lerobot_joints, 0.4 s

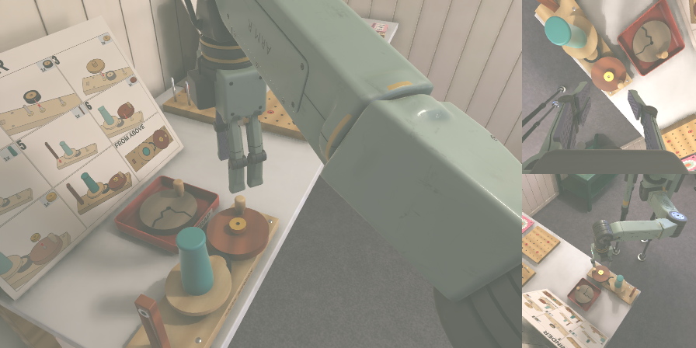R joints -26 108 78 82 74 104 90, 751 -163 175, 0 0 -100, 50 -86 0, 60. Torso joints 572. Camera 693 228 485, 4 -76 -64, -100 -6 1
{"j1.pos": -26.4, "j2.pos": 107.6, "j3.pos": 78.0, "j4.pos": 82.5, "j5.pos": 73.8, "j6.pos": 103.6, "j7.pos": 89.8, "grip.pos": 50, "t1.pos": 571.6}

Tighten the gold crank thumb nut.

{"done": true}
